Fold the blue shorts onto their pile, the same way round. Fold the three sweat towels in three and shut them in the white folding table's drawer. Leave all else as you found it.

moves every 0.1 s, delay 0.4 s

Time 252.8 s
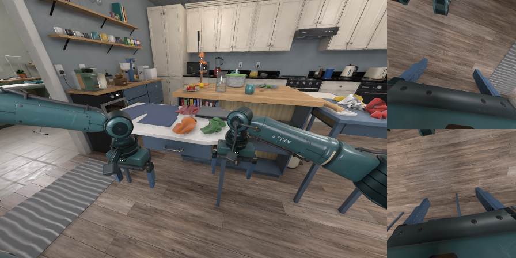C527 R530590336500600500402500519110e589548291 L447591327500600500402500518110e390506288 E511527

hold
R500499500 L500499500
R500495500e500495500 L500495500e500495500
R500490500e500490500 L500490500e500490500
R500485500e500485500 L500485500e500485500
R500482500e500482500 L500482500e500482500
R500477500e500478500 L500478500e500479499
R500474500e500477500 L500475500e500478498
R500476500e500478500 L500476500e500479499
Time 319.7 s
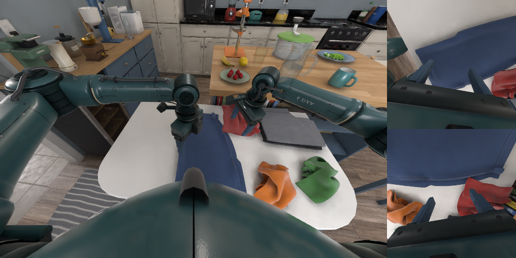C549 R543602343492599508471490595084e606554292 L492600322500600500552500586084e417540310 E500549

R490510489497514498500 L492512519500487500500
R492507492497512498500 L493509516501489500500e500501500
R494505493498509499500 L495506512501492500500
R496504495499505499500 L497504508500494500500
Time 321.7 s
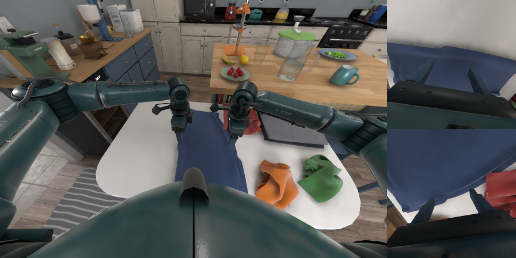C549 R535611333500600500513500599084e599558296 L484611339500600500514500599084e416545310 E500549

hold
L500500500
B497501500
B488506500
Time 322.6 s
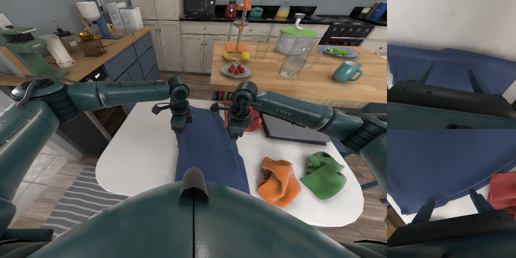C549 R534611333500600500513500599084e600558296 L484611339500600500514501599084e416544310 E500549

L501501502500500500500
hold
hold
L500500499
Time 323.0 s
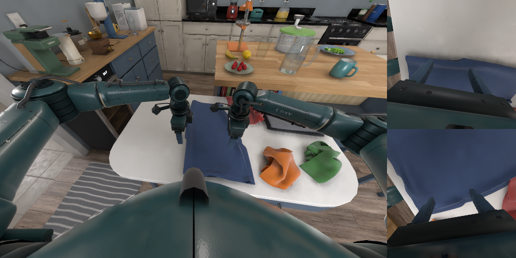C549 R535610334500600500513500599084e600558297 L484610339500600500514500599084e416545310 E500549

L500500499
hold
hold
B500500499
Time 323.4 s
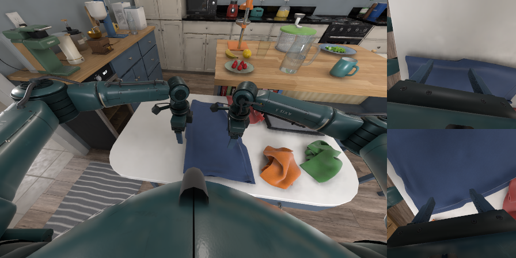C549 R534610334500600500513500599084e599558296 L484610339500600500514500599084e416545310 E500549

B500499490
B500497474
B499495458
B499495452
B499496460
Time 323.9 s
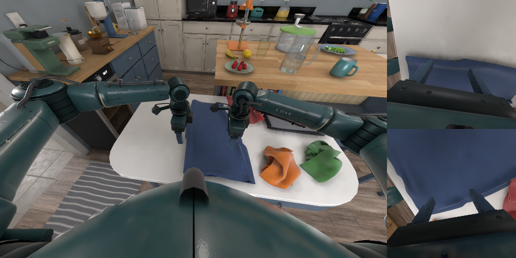C549 R535610333500600500513500599084e599558296 L484610339500600500514500599084e416545310 E500549

B500498479
hold
hold
hold
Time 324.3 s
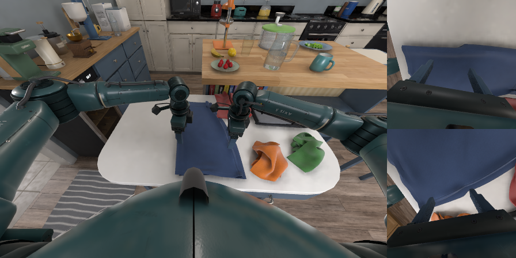C549 R534611334500600500513500599084e600558295 L484610339500600500514500599084e417545311 E500549

hold
hold
R500496500e500496500 L500497500e500496500
R500489500e500489500 L500489500e500489500
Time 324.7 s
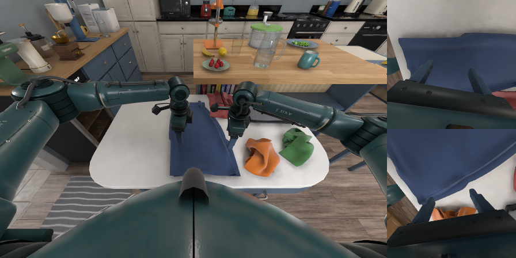C549 R535610333500600500513500599084e600558296 L484610339500600500514500599084e416545310 E500549

R500481500e500482500 L500481500e500482500
R500475500e500477500 L500475500e500477500
R500473500e500475500 L500473500e500475500
R500475500e500476500 L500474500e500476500
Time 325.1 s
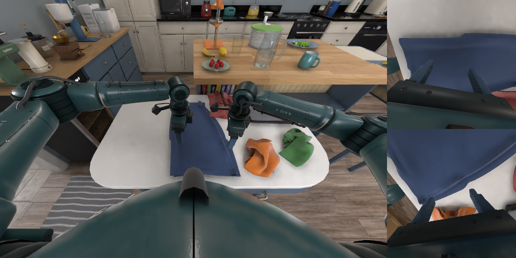C549 R534610333500600500513500599084e599559296 L484610339500600500514500599084e416545310 E500549

R500476500e500476500 L500475500e500476500
R500477500e500477500 L500478500e500477500
R500482500e500479500 L500483500e501479500
R500491500e500487499 L500491500e501487500
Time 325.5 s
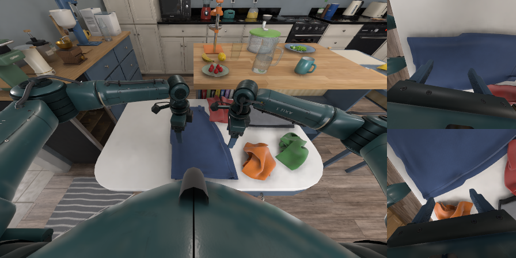C549 R535609333500600500513500599084e599559296 L484609339500600500514500599084e416545310 E500549

R500498500
hold
hold
hold
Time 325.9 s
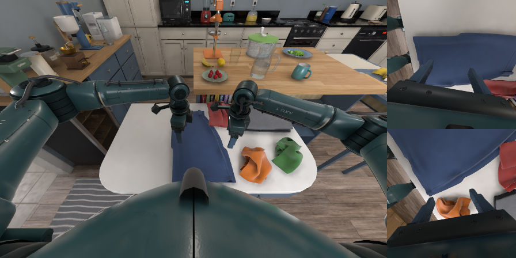C549 R534610334500600500513500599084e599559296 L484610339500600500514500599084e416545310 E500549

R498506504500499500500 L498505503500499500500
R495513510500498500500 L495513507500498500500
R491521516500497500500 L492521512500497500500
R489526520500497500500 L490526515500497500500
R488531522500497500500 L489530517500496500500
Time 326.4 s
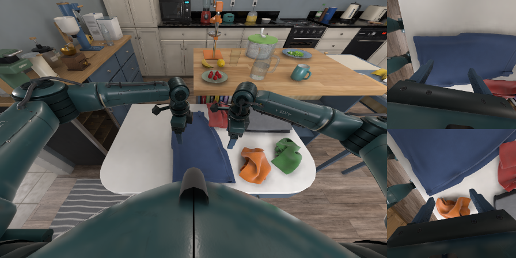C549 R534611333500600500513500599084e599559296 L484611339500600500514500599084e416545310 E500549

R487533523500496500500 L488533518500496500500
R487534524500495500500 L488533519500495500500
R487532524501496500500 L488532518500495500500
R488529522501497500500 L489529516501496500500
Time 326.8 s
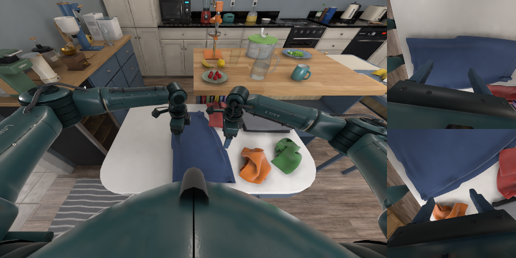C549 R531619339500600500510500600084e594562298 L481619343500600500510500599084e416549309 E500549

R490525518501497500500 L491525513501497500500
R492518513501497500500 L494518510501498500500
R495512509 L496512507500498500500
R498505505 L498505504
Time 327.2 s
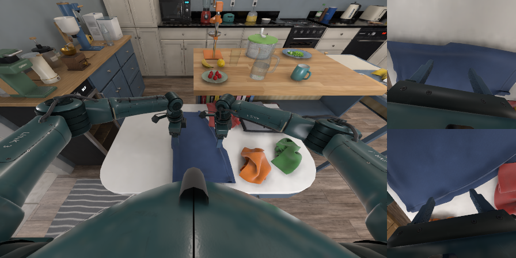C549 R525634351500600500503500600084e580568303 L476634352500600499503501600084e419558308 E500549

hold
R500500500
hold
L500500500
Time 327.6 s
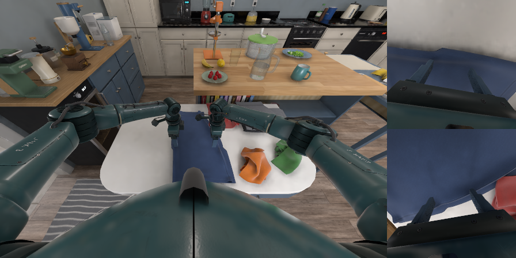C549 R522641356500600500500500600084e574570304 L473641356500600500499500600084e421561308 E500549

R500502500 L500502500
R500504500 L500505500
R500507500 L501508500e503500501
R501509500 L501509500
R501511500 L501509500
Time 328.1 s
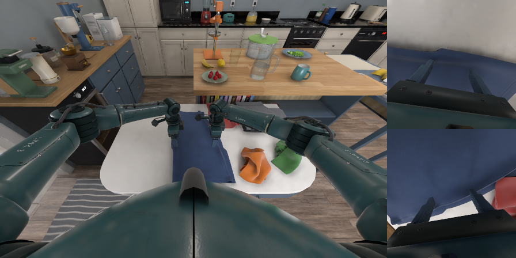C549 R522641356500600500500500600084e574570304 L473641356500600500499500600084e421561308 E500549

R501511500 L501511500
R500510500 L501510500
R500508500 L500508500
R500506500 L500506500
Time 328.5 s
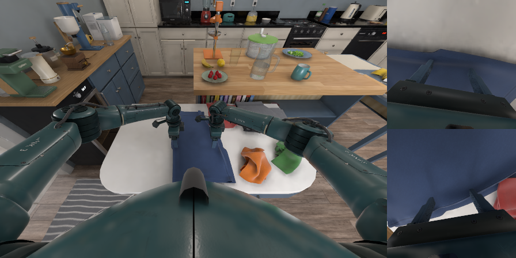C549 R522645356500600500500500600084e573571304 L473645356500600500499500600084e422561308 E500549

R500505500 L500505500
hold
hold
hold
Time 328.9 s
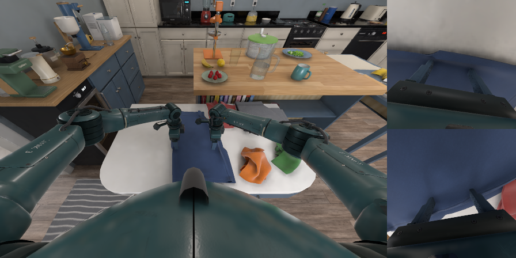C549 R523648356500600500500500600084e572572303 L473648356500600500499500600084e423563307 E500549

hold
L500501500
hold
hold
hold
L500501500
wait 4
R500502500500500500490 L500501500500500500490
R500502500500500500490 L500501500500500500490
hold
R501502500500500500503 L500501501500500500503
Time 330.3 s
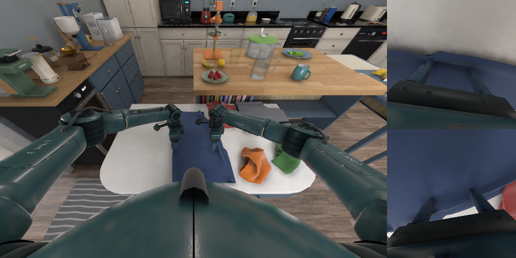C549 R523648356500600500500500600084e572573303 L473649356500600500500500600084e424564307 E500549

R501502500500500500494 L500501501500500500494
R501502500499500500490 L500501500500500500490
hold
R500502500500500500503 L500501500500500500503
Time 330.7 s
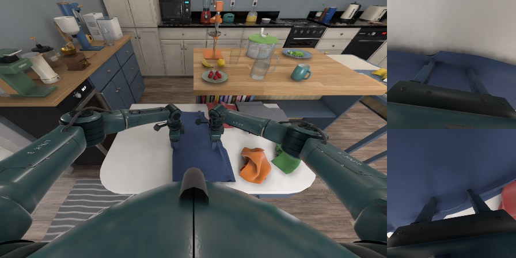C549 R522648356500600500500500600077e572573303 L473649356500600500500500600077e424564307 E500549

hold
R501502499500500500490 L500501501500500500490
R501502499500500500490 L500501501500500500490
hold
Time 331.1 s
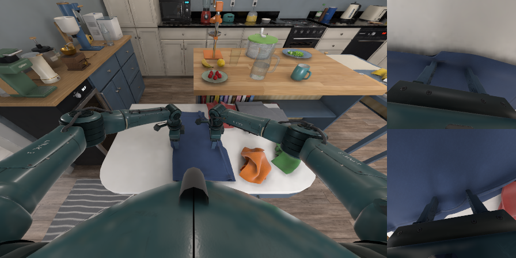C549 R523648356500600500500500600067e572572303 L474649356500600500500500600067e424564307 E500549

R501502500500500500504
R501502500500501500494 L500501500500500500493
R501502500500501500490
R501502499499500500490
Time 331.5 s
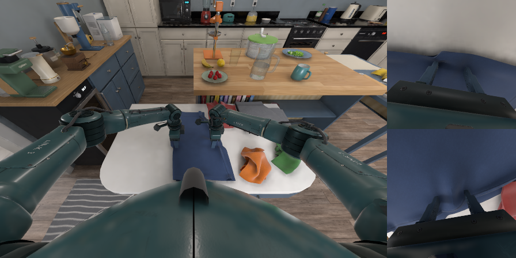C549 R522648356500600500499500600060e572573303 L473649356500600500500500600060e424564307 E500549

R501502499499500500490
hold
hold
R501502500
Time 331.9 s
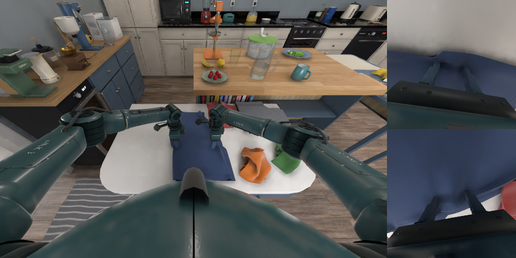C549 R522648356500600500500500600063e572573303 L474649356500600500500500600054e424564307 E500549

L500501500500500500503
R501502500500500499493 L500501500500500500492
L500501500500500500490
R501502500500500500500 L500501500500500500490
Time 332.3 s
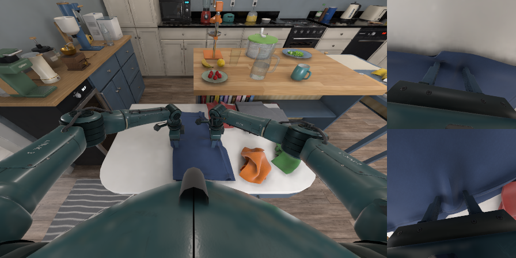C549 R522648356500600500500500600054e572573303 L473649356500600500500500600054e424564307 E500549

hold
L500501501500500500503
R501502499500500500492 L500501501500500500495
hold
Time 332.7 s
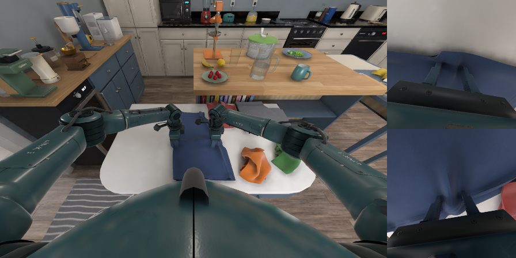C549 R523648356500600500500500600047e572573303 L474649356500600500500500600045e424564307 E500549

R501502500
hold
hold
R501502500500500500493 L500501500500500500490
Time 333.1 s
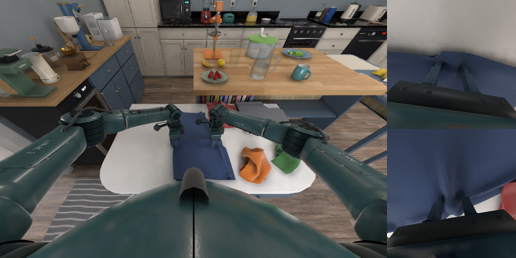C549 R522648356500600500499500600039e572573303 L473649356500600500500500600041e424564307 E500549

L500501500500500500490
L500501500500500500503
hold
R501502499499501499492 L500501500500500500490
L500501500500500500490
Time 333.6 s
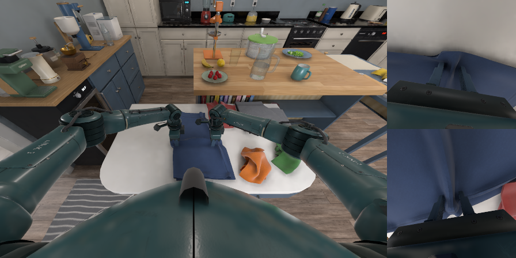C549 R522648356499600500499500600033e572573303 L474649356500600500500500600032e424564307 E500549

L500501500500500500490
R501502500500500500500
R501502500500500500493 L500501501500500500494
hold
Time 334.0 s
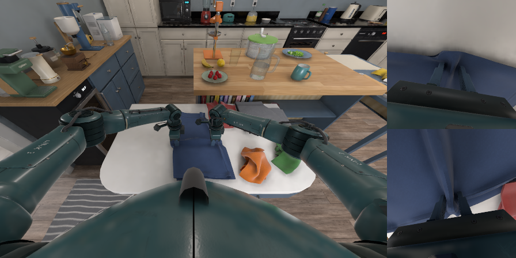C549 R522648356500600500500500600026e572573303 L474649356500600500500500600034e424564307 E500549

hold
L500501500
R501502499500500500492 L500501500500500500492
hold
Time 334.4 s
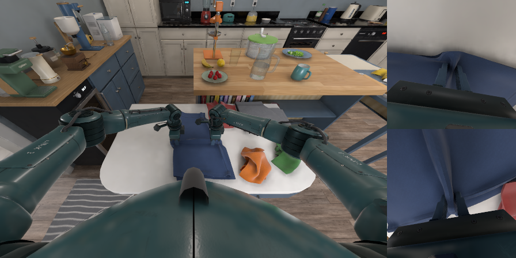C549 R522648356500600500500500600019e572573303 L473649356500600500500500600019e424564307 E500549

R501502499499500500493
hold
hold
hold
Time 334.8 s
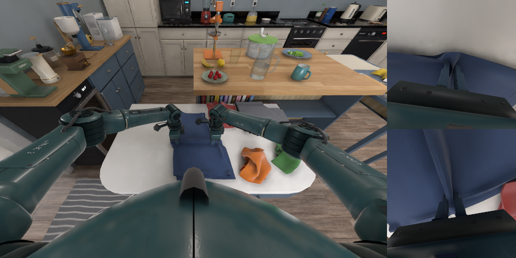C549 R523648356500600501500499600014e572572303 L474649356500600500500500600011e424564307 E500549

R501503499500500500494 L500501500499500500494
L500501500499500500494
R501504499 L500501500500500500495
hold
hold
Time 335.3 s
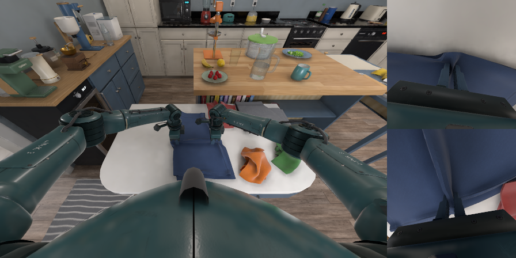C549 R522648356500600500500500600012e572572303 L474649356500600500500500600011e424564307 E500549

hold
hold
hold
hold
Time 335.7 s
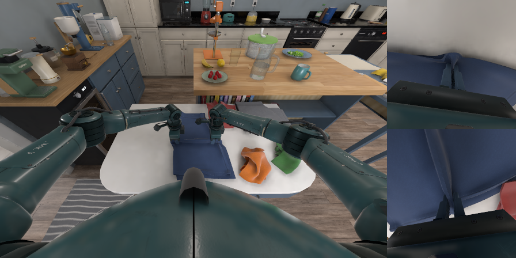C549 R522648356500600501500499600011e572572303 L474649356500600500500500600004e424564307 E500549

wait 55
R501502499 L500499501
R501500499 L500497501
R501496499 L500494500
R500494499 L500491500
R500491499 L500490500
R501490500 L500489500
R501488500 L500489500
R500488500 L500489500
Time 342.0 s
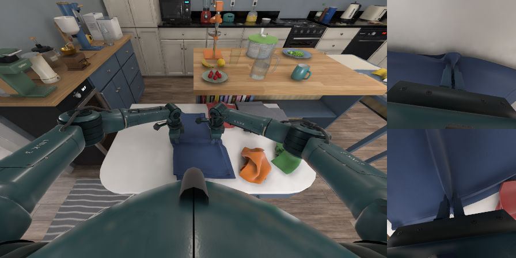C549 R523646356500600501500499600009e573572303 L474647355500600500500500600004e423563307 E500549

R500488500 L500489500
R500489500 L500489500
R500490500 L500490500
R500491500 L500492500
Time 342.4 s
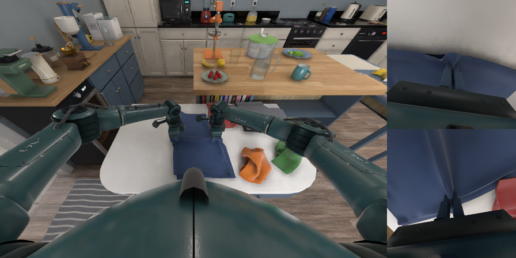C549 R523642356500600500500500600008e575570304 L473642356500600500499500600004e421561308 E500549

R500494500 L500494500
R500496500 L500496500
hold
hold
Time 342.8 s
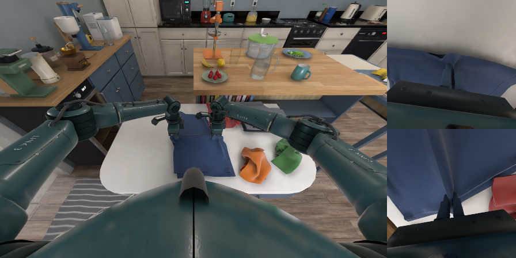C549 R523638356500600500500500600008e575568304 L473638356500600500499500600004e420559308 E500549

hold
hold
hold
hold
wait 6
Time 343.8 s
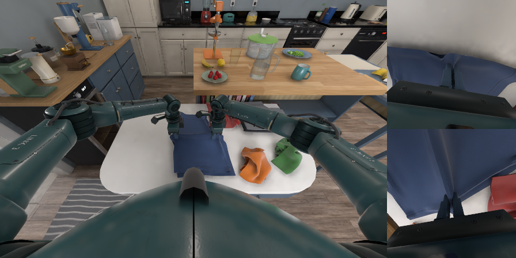C549 R523636356500600500500500600008e576568304 L473637356500600500499500600004e420558308 E500549

hold
R500494500 L500494500
R500488500 L500488500
R501482501 L500482500
R501478501 L500478500e494486501
R501474500 L499473500e495482503
R500472499 L499471499
R500471500 L500471499
R500471501 L500471500
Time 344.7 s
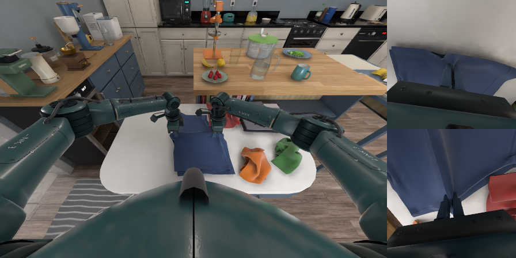C549 R523632356500600500500500600008e577566305 L474633355500600500500500600004e419556308 E500549

R500471500 L500471500
R500471500 L500471500
R500471500 L500471500
R500471500 L500471500
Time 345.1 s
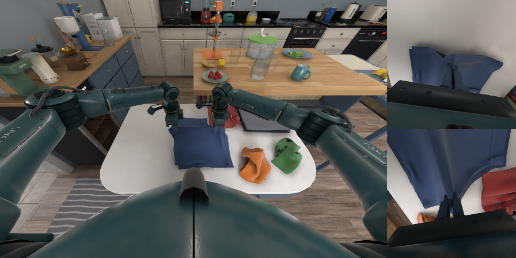C549 R523620356500600500500500600008e579560306 L474620355500600500499500600004e416548309 E500549

R500472500 L500471501
R500472502 L500472501
R500471504501500499500 L499471503501501500500e499483501
R500471505503500499500 L499472505503501500500
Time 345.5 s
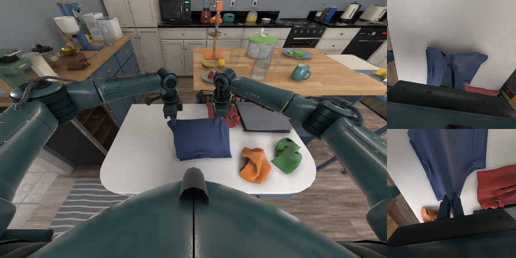C549 R523608356500600500500500600008e580554307 L473608356500600500499500600004e414543309 E500549

R500472506505500500500 L499472507506500501500
R501472508507500500500 L500472508507499501500
R501472510508500500500 L500471510508500500500
R500473511508500500500 L500472511508500500500
